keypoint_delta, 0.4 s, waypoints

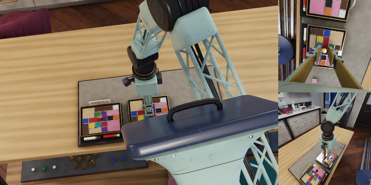R -79 1440 980, 0 100 0, -9 0 100, 28. Base. Camera 2301, -7 80 59, 100 8 0

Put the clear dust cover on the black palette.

R500491500500501500500501500 B500500500
